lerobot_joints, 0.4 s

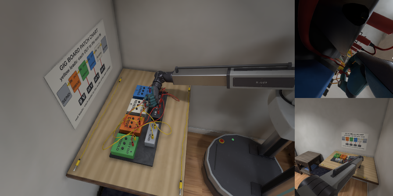R joints 4 72 298 -104 88 -13, 823 161 91, 62 74 -25, -78 63 -7, 0, tips 18 37 104, 19 57 104, 7 32 70, -8 28 64, -17 31 56. Torso joints 695. Base. Camera 548 820 902, 25 -64 -72, -94 -35 -1
{"j1.pos": 4.3, "j2.pos": 71.8, "j3.pos": 298.1, "j4.pos": -103.8, "j5.pos": 88.0, "j6.pos": -12.7, "grip.pos": 0, "thumb_x.pos": 18.1, "thumb_y.pos": 37.1, "thumb_z.pos": 104.3, "index_x.pos": 19.4, "index_y.pos": 56.8, "index_z.pos": 103.5, "middle_x.pos": 6.6, "middle_y.pos": 32.1, "middle_z.pos": 70.1, "ring_x.pos": -8.0, "ring_y.pos": 28.5, "ring_z.pos": 64.3, "little_x.pos": -16.9, "little_y.pos": 31.1, "little_z.pos": 56.4, "t1.pos": 694.7, "forward.pos": 0.0, "left.pos": 0.0, "turn_left.pos": 0.0}

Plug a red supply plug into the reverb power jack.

{"j1.pos": 4.3, "j2.pos": 71.3, "j3.pos": 302.0, "j4.pos": -103.8, "j5.pos": 87.9, "j6.pos": -13.2, "grip.pos": 0, "thumb_x.pos": 19.5, "thumb_y.pos": 52.0, "thumb_z.pos": 94.5, "index_x.pos": 22.2, "index_y.pos": 42.6, "index_z.pos": 93.5, "middle_x.pos": 6.5, "middle_y.pos": 32.3, "middle_z.pos": 70.5, "ring_x.pos": -8.2, "ring_y.pos": 28.6, "ring_z.pos": 62.6, "little_x.pos": -16.1, "little_y.pos": 31.1, "little_z.pos": 57.7, "t1.pos": 694.5, "forward.pos": 0.0, "left.pos": 0.0, "turn_left.pos": 0.0}
